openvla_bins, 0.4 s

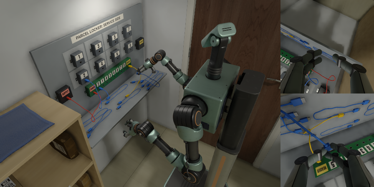R -5 -172 1585, -64 46 62, -58 23 -78, 0, tips 0 -10 145, 12 15 147, -12 0 142. L -90 222 1265, -51 12 85, -41 84 -36, 26, tips 0 22 145, 12 -22 147, -12 -21 146. Base. Camera 1849, -5 -78 -62

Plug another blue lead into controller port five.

103 117 146 117 160 161 0 128 128 128 128 128 128 128 128 128 128 128 128 128 128 128 54 128 128 128 128 128 128 128 128 128 128 128 128
